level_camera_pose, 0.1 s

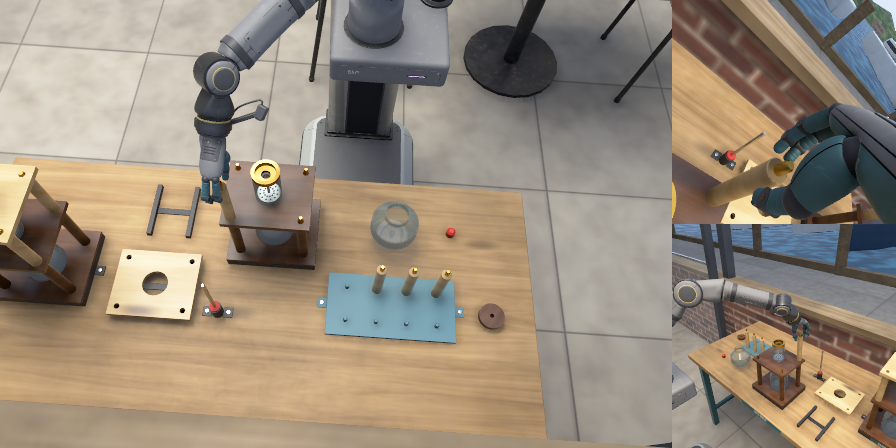R -195 884 516, -1 100 -2, -23 -2 -97, 37, tips 13 15 104, 18 64 106, 4 64 105. Base. Camera 1206, 2 90 45, 100 -3 0
R451721379499600498477498403037t500500500i500500500m500500500 B500500500

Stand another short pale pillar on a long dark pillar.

R455712378499600498479498402039t500499500i500501500m500501500
